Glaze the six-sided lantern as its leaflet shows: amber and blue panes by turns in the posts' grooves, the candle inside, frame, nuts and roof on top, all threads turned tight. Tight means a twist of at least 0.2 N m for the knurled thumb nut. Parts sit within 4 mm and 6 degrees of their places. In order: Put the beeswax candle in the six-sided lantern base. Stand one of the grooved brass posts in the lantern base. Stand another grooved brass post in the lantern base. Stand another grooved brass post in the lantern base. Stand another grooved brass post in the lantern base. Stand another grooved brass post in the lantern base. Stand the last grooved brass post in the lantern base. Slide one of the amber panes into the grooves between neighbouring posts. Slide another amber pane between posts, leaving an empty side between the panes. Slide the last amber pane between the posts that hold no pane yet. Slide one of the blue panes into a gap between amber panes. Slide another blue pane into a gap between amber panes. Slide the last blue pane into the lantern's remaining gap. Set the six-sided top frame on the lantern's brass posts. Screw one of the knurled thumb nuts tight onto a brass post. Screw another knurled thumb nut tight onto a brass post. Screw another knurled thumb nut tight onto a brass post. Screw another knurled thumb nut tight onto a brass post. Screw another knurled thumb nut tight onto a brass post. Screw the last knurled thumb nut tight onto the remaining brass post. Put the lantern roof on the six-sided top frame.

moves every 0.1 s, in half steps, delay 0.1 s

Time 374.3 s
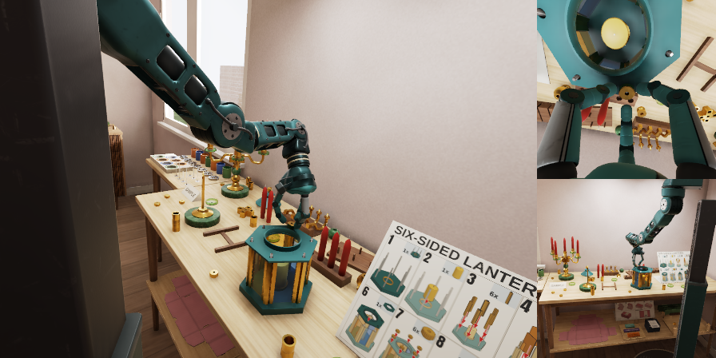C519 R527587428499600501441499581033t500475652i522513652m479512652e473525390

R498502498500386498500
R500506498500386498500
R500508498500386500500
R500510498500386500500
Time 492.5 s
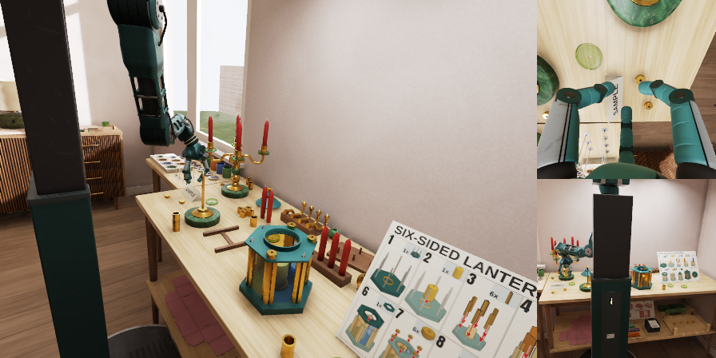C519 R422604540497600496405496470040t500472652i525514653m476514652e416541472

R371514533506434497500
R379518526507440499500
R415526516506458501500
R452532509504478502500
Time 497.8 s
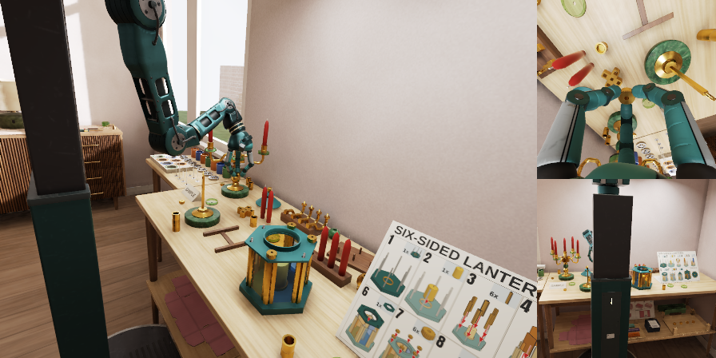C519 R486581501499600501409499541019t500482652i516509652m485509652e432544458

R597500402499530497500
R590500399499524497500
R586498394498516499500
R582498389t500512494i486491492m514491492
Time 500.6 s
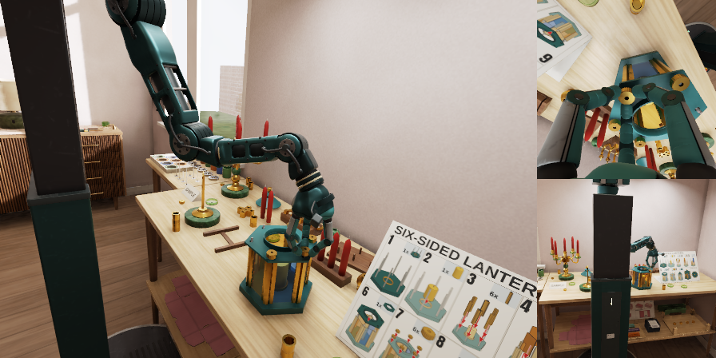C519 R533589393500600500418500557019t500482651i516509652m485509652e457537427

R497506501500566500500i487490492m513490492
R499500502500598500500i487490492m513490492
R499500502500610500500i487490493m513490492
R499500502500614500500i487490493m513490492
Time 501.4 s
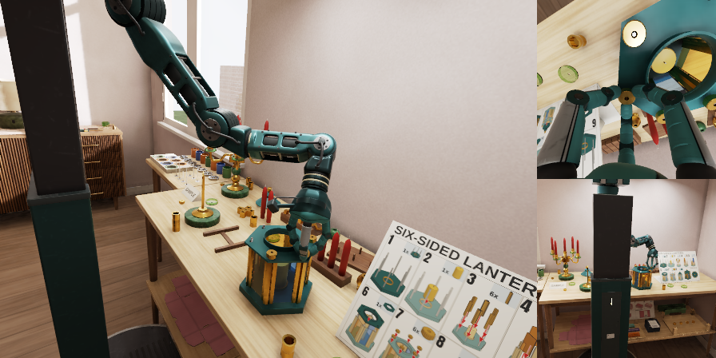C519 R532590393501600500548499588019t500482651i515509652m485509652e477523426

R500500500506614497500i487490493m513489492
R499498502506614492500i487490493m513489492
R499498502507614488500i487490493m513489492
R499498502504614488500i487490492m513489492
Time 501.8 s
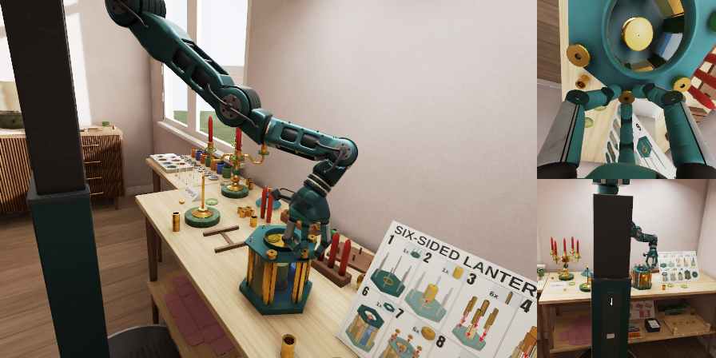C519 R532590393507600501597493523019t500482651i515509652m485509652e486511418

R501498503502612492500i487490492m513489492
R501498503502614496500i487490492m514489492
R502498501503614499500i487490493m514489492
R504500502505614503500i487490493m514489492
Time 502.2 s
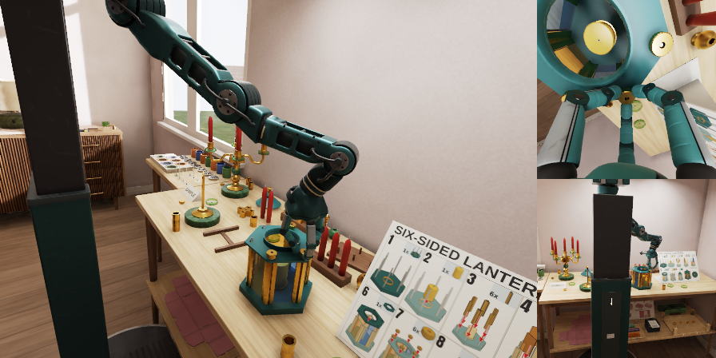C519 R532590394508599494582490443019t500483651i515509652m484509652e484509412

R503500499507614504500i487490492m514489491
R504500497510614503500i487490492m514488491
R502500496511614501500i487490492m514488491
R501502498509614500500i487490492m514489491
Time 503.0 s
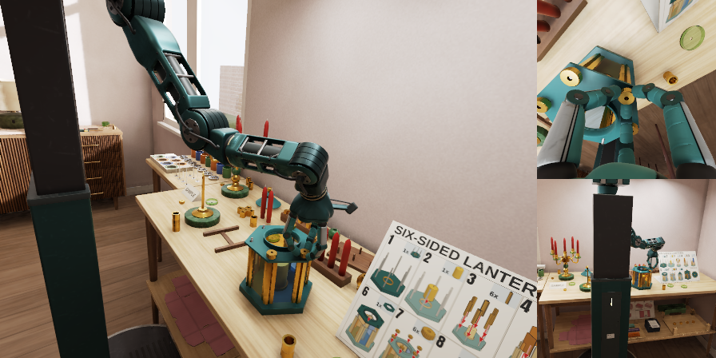C519 R532590393500600500434500425019t500482651i515509652m484509652e464529414

R500500500500614500500i487490492m513488491
R498500499500614500500i487490492m514488491
R500502500498614499500i487490492m513488491
R500500500499594497500i488490493m513488492
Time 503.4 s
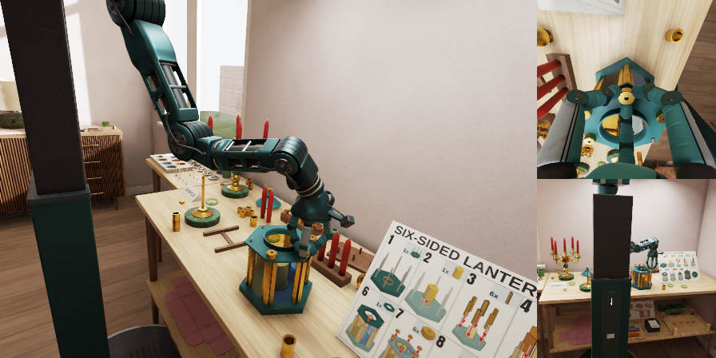C519 R532590393499600500400499499019t500482651i515509652m484509652e456536423

R500500500499550497500i488490493m513488492
Ri488490493m513488492
Ri487490493m513488492
Ri487490493m513488492
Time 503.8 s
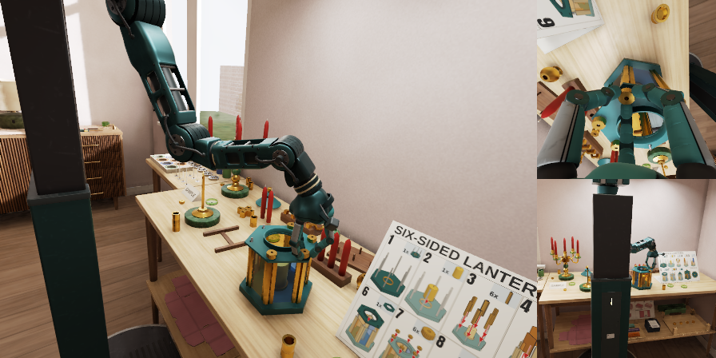C519 R532590393501600500402501521019t500482651i515509652m484509652e455537425

Rt500507497i493494496m507493496
R500500500500498500500t500501500i499499500m501499500
R500498500499476502500t500499500i501500500m499500500
R500494500499436502500t500498500i501501500m499501500
R500492500502402501500t500498499i501501499m498501499
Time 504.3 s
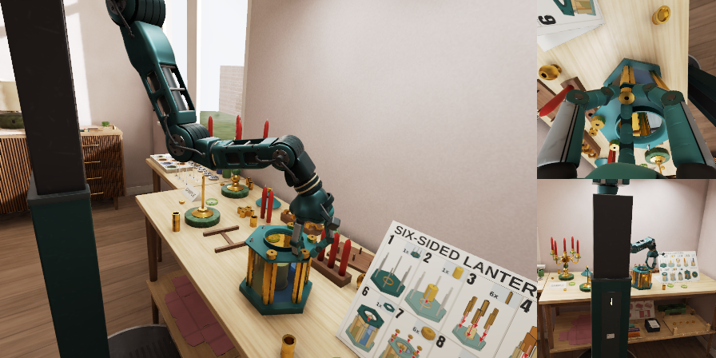C519 R532589393500600499400500508022t500480652i517510653m483510652e456537423

R500490500502390501500t500498499i502501499
R500492500500386500500t500497500i503502500m497502500
R502496501502384501500i504502500
R502498501502386501500t500498501m497502501
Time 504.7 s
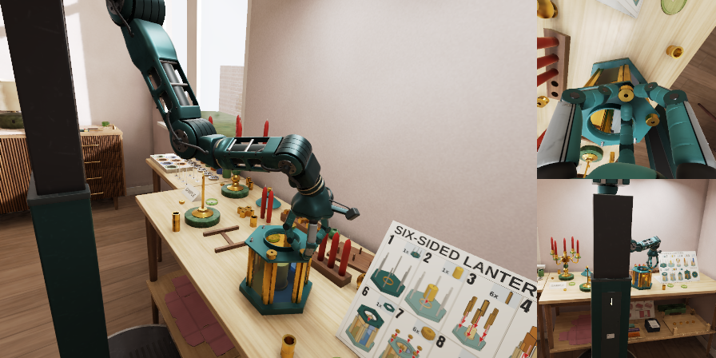C519 R532588393500600499425499433028t500477651i519511652m481511652e464530415

R500498500502386501500t500498501i502501500
R500498500497386501500
R499498502493386501500
R499498502491386500500t500499500
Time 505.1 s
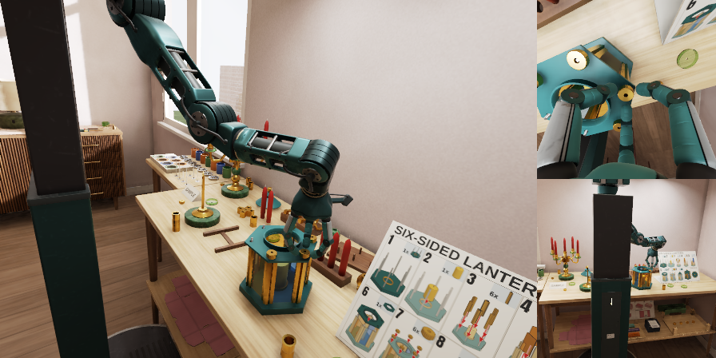C519 R532588393501600497500497400033t500475652i521512652m479512652e477516409

R500496504490386497500
R499496502492386498500
R499498502494386499500
R500496500497386501500
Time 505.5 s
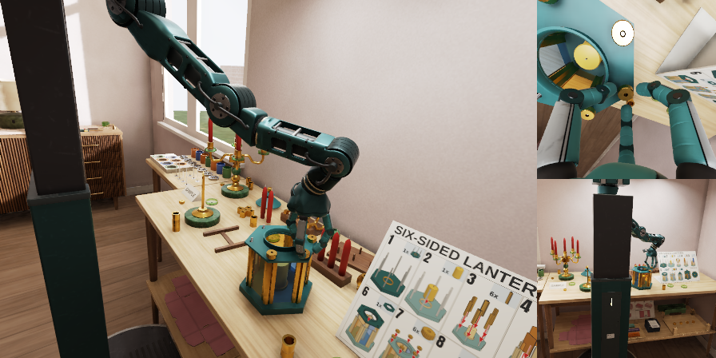C519 R532587393507600494574491434033t500475652i522512652m478512653e485509412

R500500500500386500500
R500500500502388501500
R500500500499388506500
R502500501495386509500
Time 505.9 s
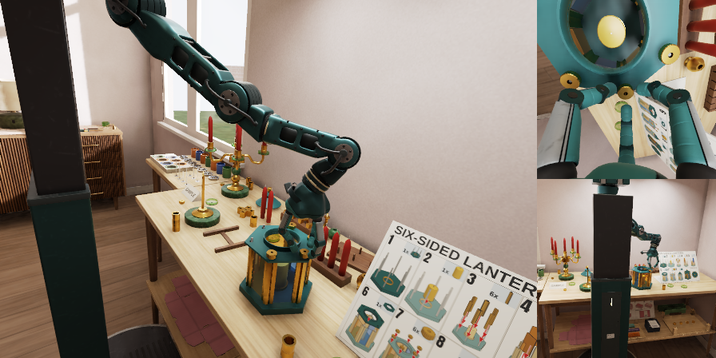C519 R532587393508600502599492510033t500475652i522512652m478512653e485511417

R503502504493384510500
R501502503492386507500
R502502501494386503500
R499502502496386503500
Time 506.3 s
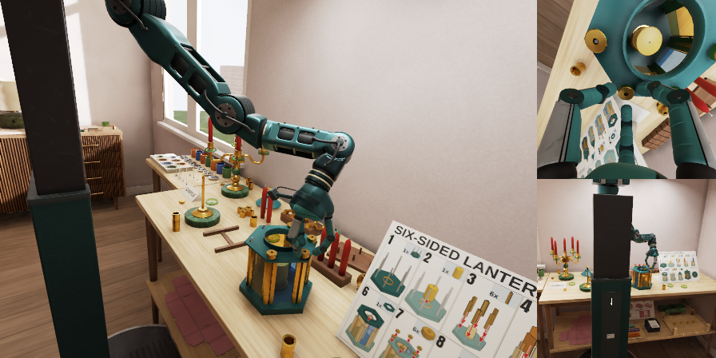C519 R533587394501600501558498581033t500475652i522512652m478512653e478522425

R497500501498388499500
R497502501499386497500
R498506499498386499500
R500508500500386500500
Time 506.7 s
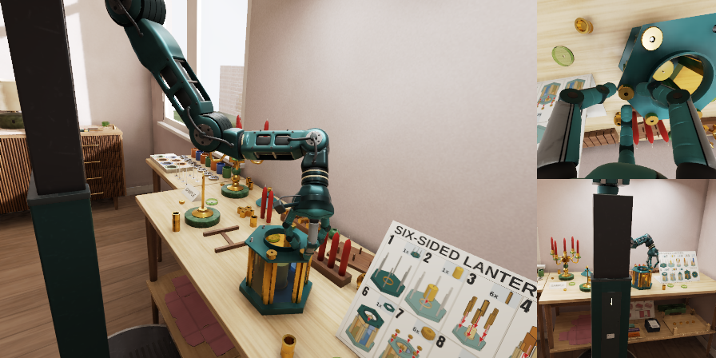C519 R532588394500600500478500598033t500475652i522512652m478512653e464534429

R500510500500388500500
R500508500499408497500
R501504498499452497500
R500500500501486498500
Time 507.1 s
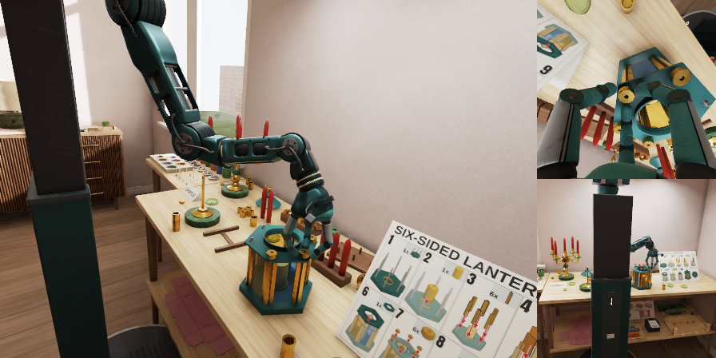C519 R532589393500600499419501559033t500475652i522512652m478512653e457537427

hold
hold
hold
R498500499
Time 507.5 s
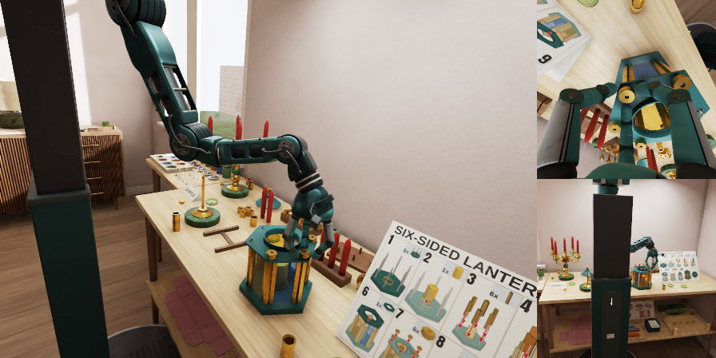C519 R532589394500600500418501557033t500475652i522512652m478512653e456537427

hold
hold
hold
R499502502t500505500i496498500m504497500
R499502502500502500500
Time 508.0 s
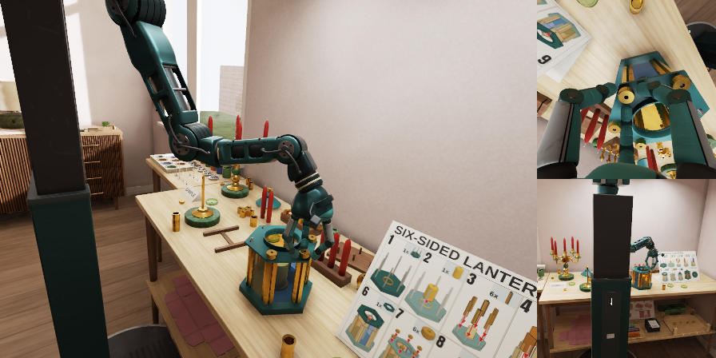C519 R532589394500600500418500558032t500476652i521512652m479512653e456538427

Rt500505500i496498500m505497500
R500500500500510500500t500504500i496498500m504498500
R500500500502546501500t500502499i497499499m503498498
R500500500502586501500t500506497i492495496m509495495
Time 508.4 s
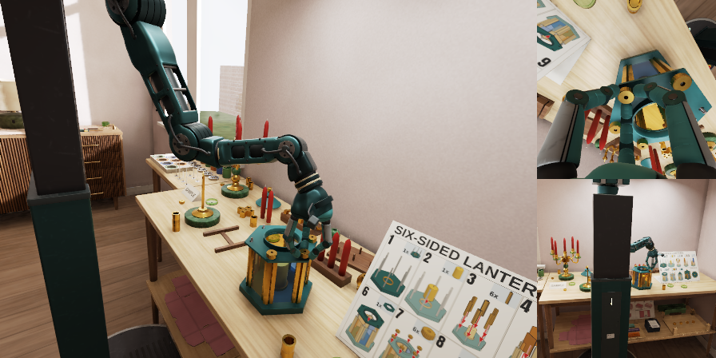C519 R532589394500600500428500569022t500480653i517510652m484509653e457537428

R500500500500606500500t500512494i487492492m514492492
R500498500497612501500t500516492i484491490m518490489
R500498500499614502500i485491491
R501498498500616500500
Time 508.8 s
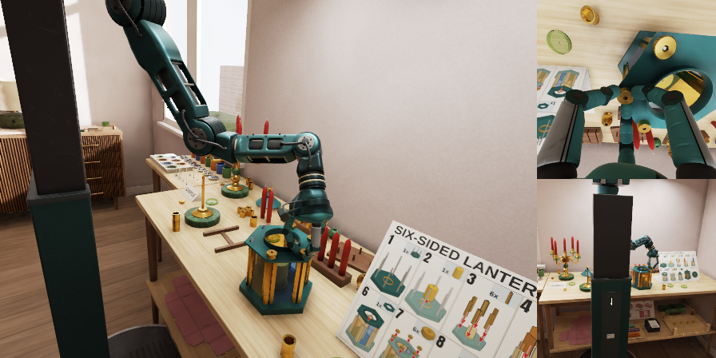C519 R532590394500600501499499600018t500481651i514508650m485509651e468531428

R501496498500614500500m518489490
R501496498503614499500m517489490
R499496497505614496500
R498496499506614494500
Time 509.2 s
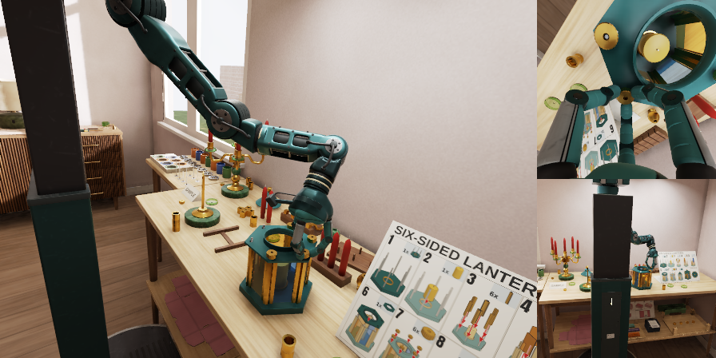C519 R532590394502600501574497567018t500481651i514508650m485509651e482517423

R498494499505614491500
R496494498504614488500
R497494501503614490500
R497494501502614492500m518489489
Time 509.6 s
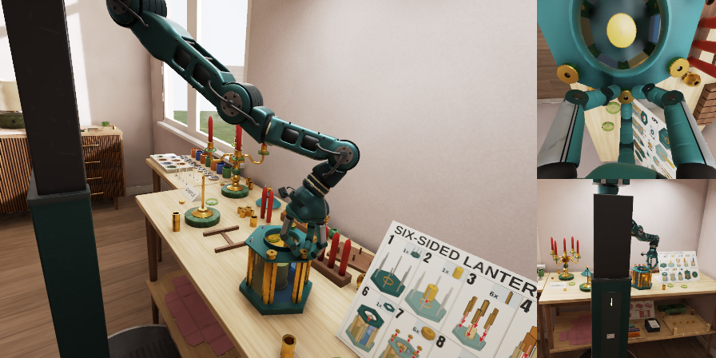C519 R532590394509600498599491490018t500482651i514508651m485509652e486509416

R498494499502614496500
R500494500504614500500i485491491m518488489
R500496500508616502500m518488489
R500496500510616503500m517488489
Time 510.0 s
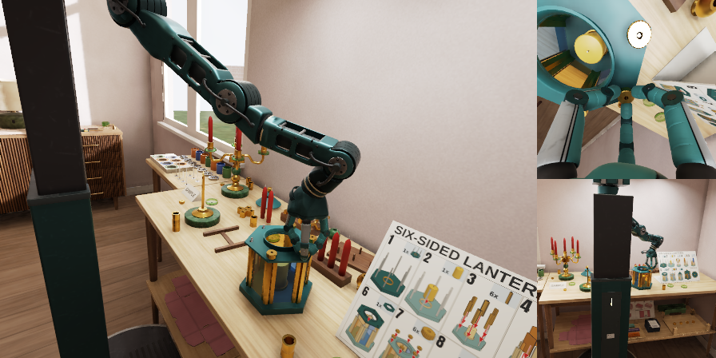C519 R532590393504600493559492419018t500482651i515508651m485509652e484509410

R498496499511616501500m517488489
R498498499510616498500m517488489
R498498499506614497500m517488489
R499498502505614496500m517488489
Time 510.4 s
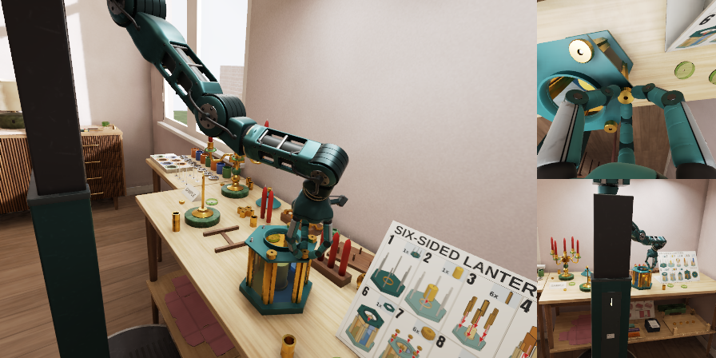C519 R532590393498600498479498402018t500481651i514508651m485509651e473520410

R497498501503616495500m517488489
R499498502500616496500m517488489
R498496504499616497500i486491492m516488490
R498496504497614496500i486491492m516488490
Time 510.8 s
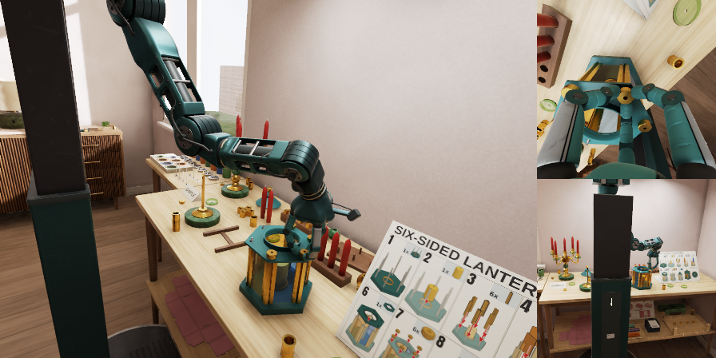C519 R532590393498600500413498451018t500481652i514508651m485508651e461533418

R499496502497614496500i486491492m516488490
R499496502497608496500i486491492m516488490
R501496503498568495500i486491492m516488490
R502496501497526496500i486491492m516488490
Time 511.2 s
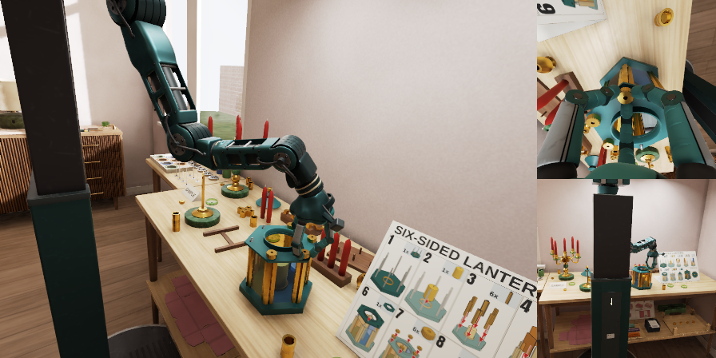C519 R532590393499600501402499519018t500481651i514508651m485509651e455537424

Ri486491492m516488490
R502496501i486491492m516488490
Rt500510496i492494496m510491494
Ri492494496m510491494
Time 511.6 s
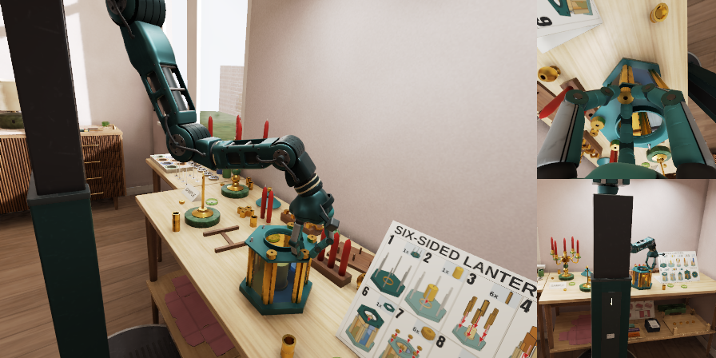C519 R532590393499600500402499521019t500481652i515508651m485509652e455537425

R502494501i492494495m510490493
R504492502t500511495i492493495m510490493
Rt500513494i490492494m512489492
Rt500514493i488491492m514488490
Rt500515492i486490491m516487489
Ri486490491m516487489
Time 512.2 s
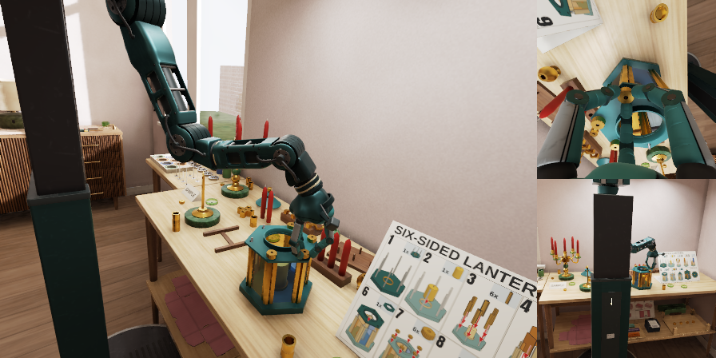C519 R532590393499600500402499521018t500481652i515508651m485509652e455537425

Rt500509496i491494495m510492494
R504492502501498498500t500501499i499499499m502499499
R504492502501480498500t500499500i501500500m499500500
R502488501500440500500t500499500i501501500m499501500
R500488500500406500500t500498500i501500500m498501500
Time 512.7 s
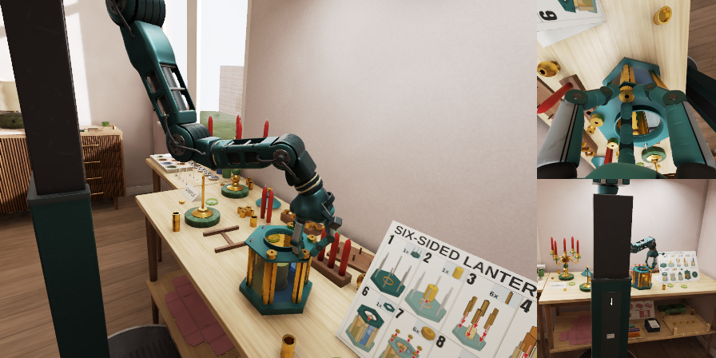C519 R532588394499600500400499501022t500480652i517510652m484509652e456537423

R501492498500390500500t500497500i501501500m497501500
R501496498500386500500i502501500m497502500
R501496498502386501500t500498500i503502500m497502500
R500498500502386501500i503502501
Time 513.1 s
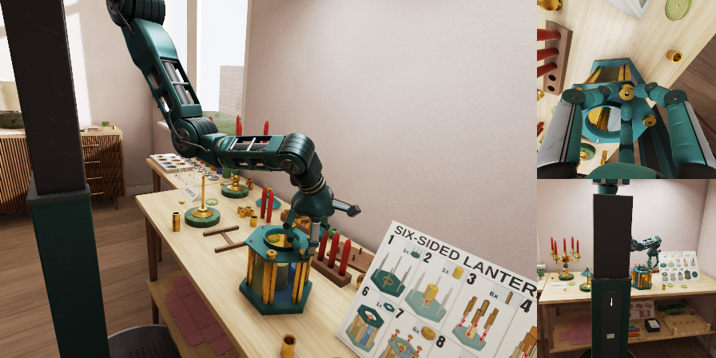C519 R533587394500600499431499428028t500477652i519511652m481511652e464530415

R500500500500386500500t500499501
R500500500497386501500
R499498502495386502500
R499496502493386501500m499500501
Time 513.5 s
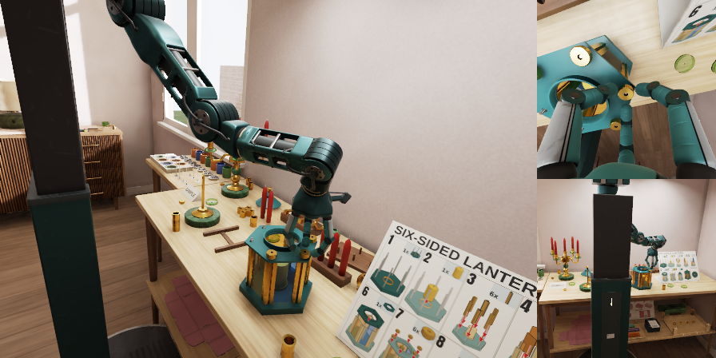C519 R532587393501600497508497400031t500476653i521512652m480512652e477517409

R499496502492386498500
R499498502491386500500
R500498504486386504500
R501498503488386505500
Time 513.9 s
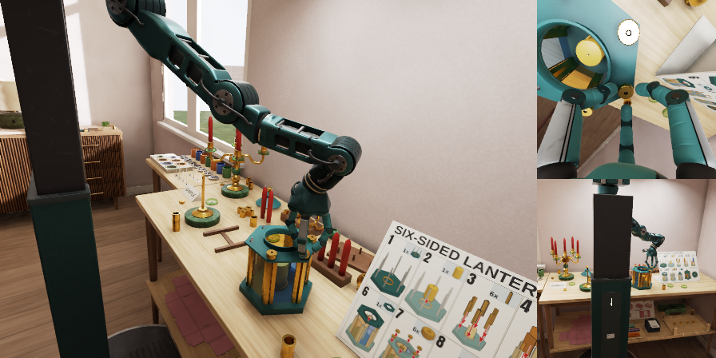C519 R532587393505600493579491440032t500476653i521512652m479512653e485508412

R500500500502386501500
R501500498512386499500
R501500498507386504500
R500502500498386508500
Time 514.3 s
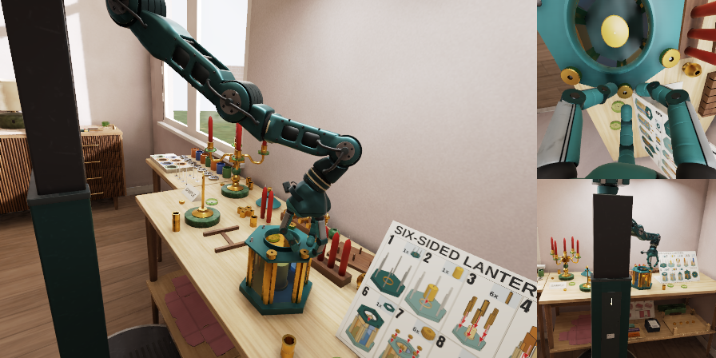C519 R532586393507600502598493519032t500476653i521512652m479512653e486510417

R504502502493386510500
R503504504492386507500
R501502503494386503500
R499502502497386501500
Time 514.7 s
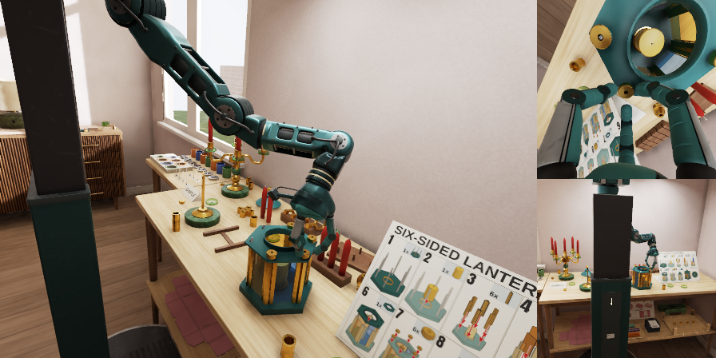C519 R533587394500600501551499586032t500476653i521512652m479512653e478522425

R497500501498386499500
R497502501498386499500
R497506501498386499500
R500510500500386500500
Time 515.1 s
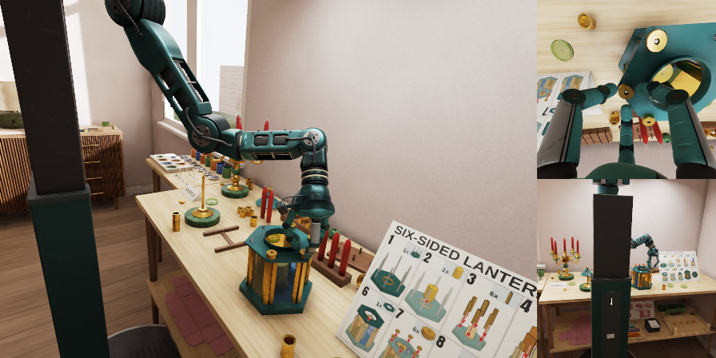C519 R532587394499600500470500595032t500476653i521512652m479512653e464533429

R500510500501386498500
R501508498501404498500
R499504497499446497500
hold
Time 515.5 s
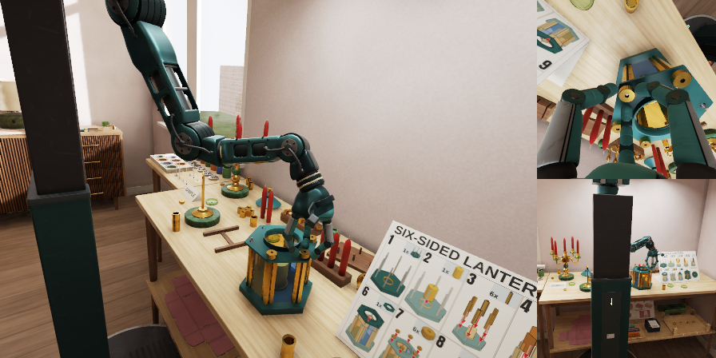C519 R533589393500600499418500558032t500476653i521512652m479512653e457537427

hold
hold
hold
hold
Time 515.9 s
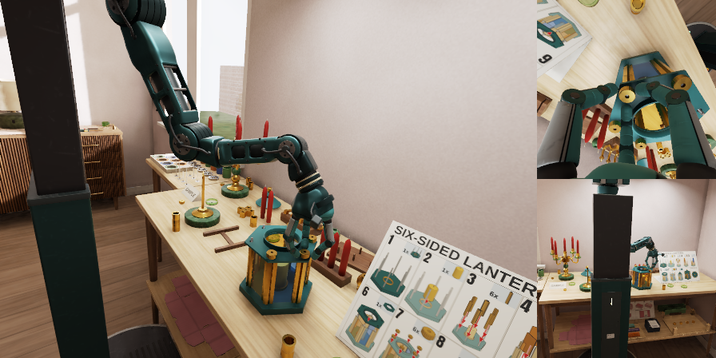C519 R533589394500600500418500557032t500476653i521512652m479512653e456537427

R497502501
R497504501
hold
hold
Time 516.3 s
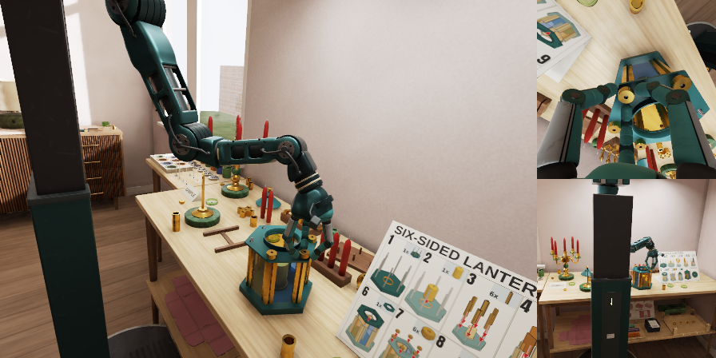C519 R532589394500600500418500557032t500476653i521512652m479512653e456538427

Rt500501500i499500500m501499500
Rt500506500i496497500m505497500
R500500500500502500500
R500500500500504500500t500505500i495497500m505497500
R500500500500510500500t500503498i497498498m504498498
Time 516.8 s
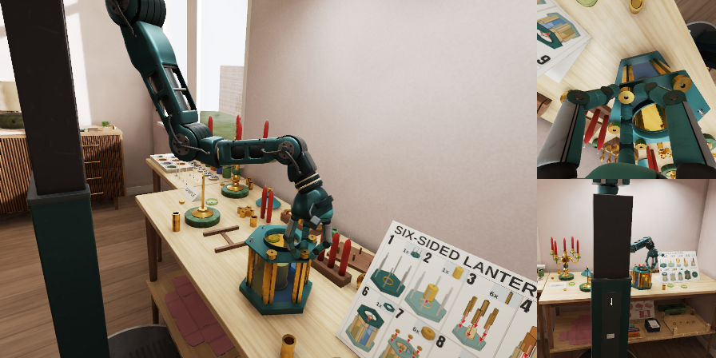C519 R532589393500600500419500559022t500481653i517510653m483510653e456537427

R497500501502546501500t500506496i493496495m508495495
R497500501502586501500t500509495i490494494m510494494
R500500500500606500500t500511495i490494495m511494494
R500498500497612501500t500515493i485491492m516491491
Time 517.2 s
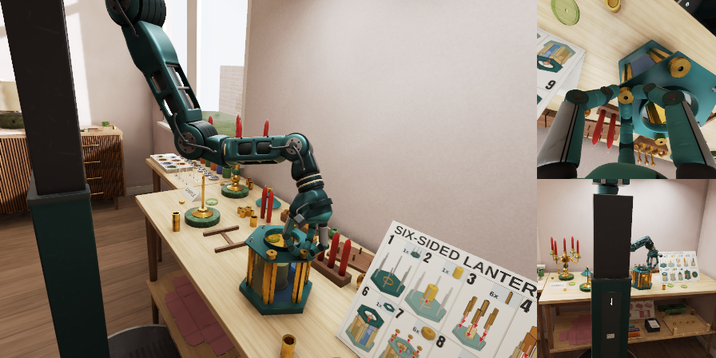C519 R532590394500600501459499591019t500481652i515509651m485509652e461535428

R500498500499614502500t500516493i484491491m517490490
R500498500500614500500
R500498500500614500500m517490490
R500498500503614499500
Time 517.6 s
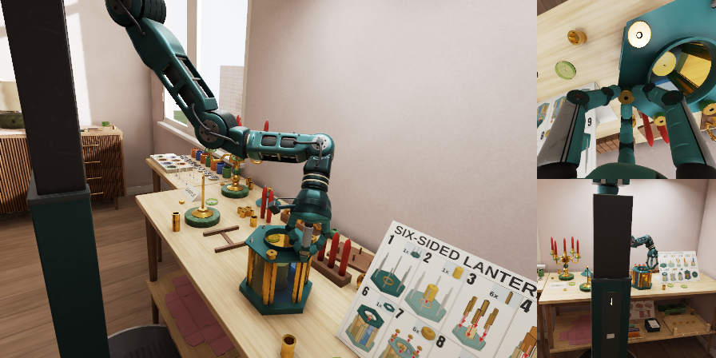C519 R532590394501600500541499591018t500482652i515509651m485509651e476524426

R498496499505614496500
R498496499506614494500
R498496499506614492500
R497494501505614491500
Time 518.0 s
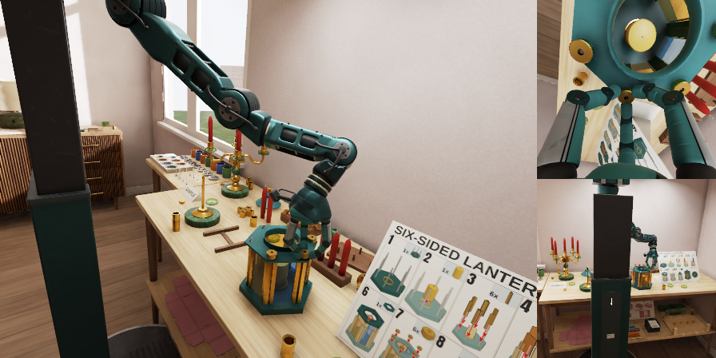C519 R532590393506600501595494531018t500482652i515509651m485509652e486510418

R497494501500614491500
R499494502499614493500i485490491m516489490
R501496503501614498500t500514493i485490491m516489490
R501496503504612502500i485490491m515490490
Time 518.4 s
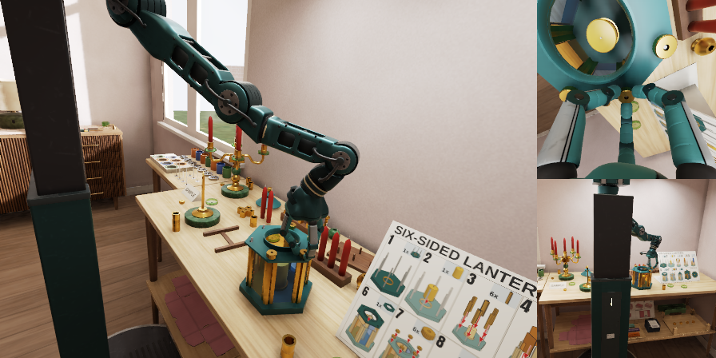C519 R532590394508600494586490450019t500482652i515509651m485509652e485508413

R502496501505612503500i486490491m515490490
R502498501508614502500i485490491m515490490
R500498500511614501500i485490491m515490490
R500498500510614498500i485490491m515489490
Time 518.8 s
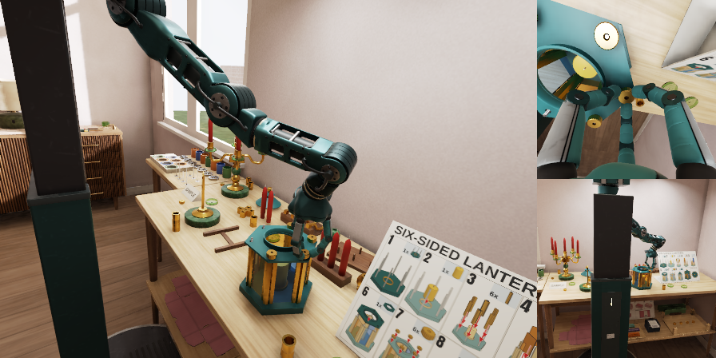C519 R532590393501600496520496402019t500482652i515509651m485509651e479513409

R500498500507614499500i485489491m515489490
R500498500505614498500t500515493i485489491m516489490
R498498499501614498500i485489491m516489490
R500498500499614497500i485489491m515489490
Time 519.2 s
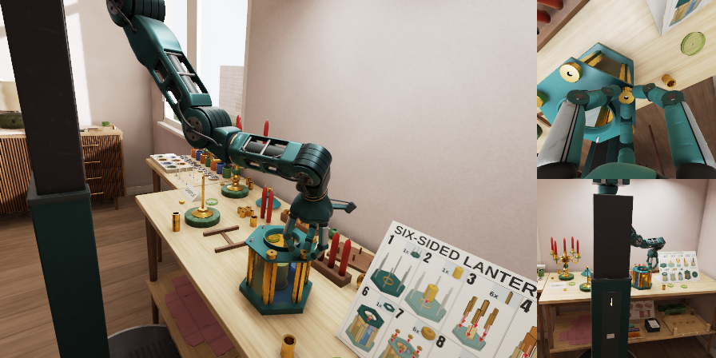C519 R532590393499600500440500420018t500482652i515509651m485508651e466528413

R499498502498614499500i485489491m515489491
R499498502500614500500i486490492m515489491
R498498499500614500500t500514493i486489491m514489491
R500498500498606499500i486489491m514490491
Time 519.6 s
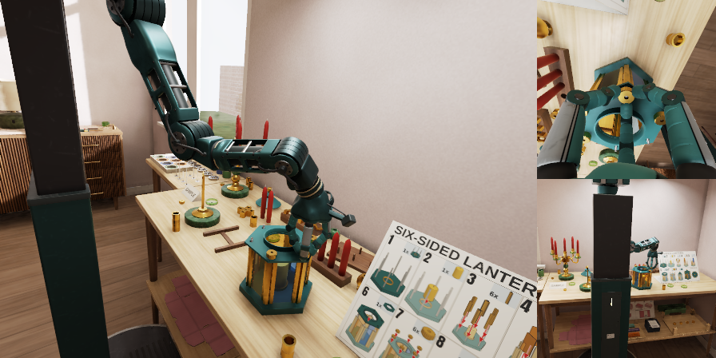C519 R532590394499600501400499491018t500482652i515509651m485508651e457536422

R500496500497566496500i487490492m514490491
R500496500499526497500i487490492m514489491
Ri486489492m514489491
Ri486489492m514489491
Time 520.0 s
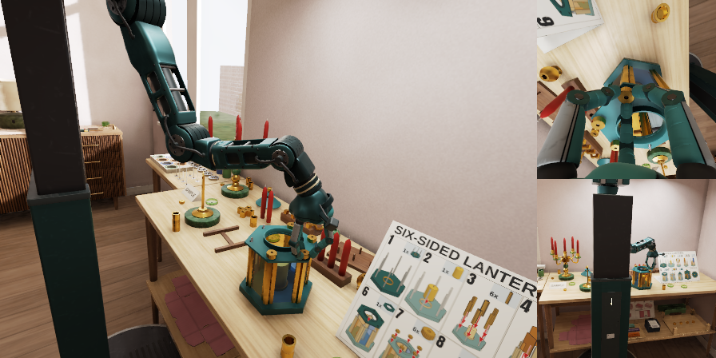C519 R532590394500600500402500521018t500482652i515509651m485509651e455538425

Ri487489492m514489491
Ri487489491m514489491
Rt500507497i493494496m507494496
R500496500500498500500t500501500i499500500m500500501
R500494500500474500500t500499500i501500500m499500500
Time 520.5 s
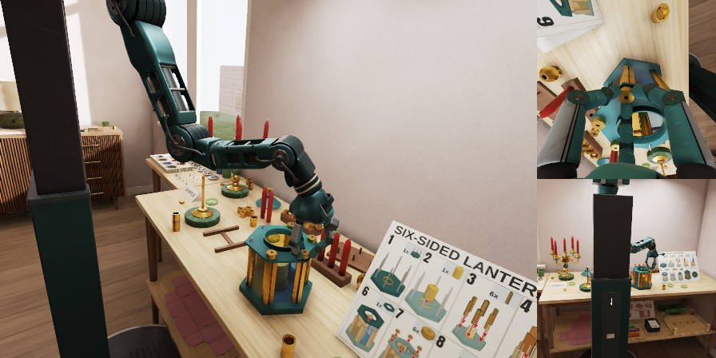C519 R532590394500600500402500520020t500481652i516509652m484509652e455538425

R498492499499432502500t500499500i501501500m499501500
R498492499499402502500t500498499i501501499m499501499
R500494500502390501500t500497499i502501499m498501499
R500496500502388501500t500497500i502501500m497502500
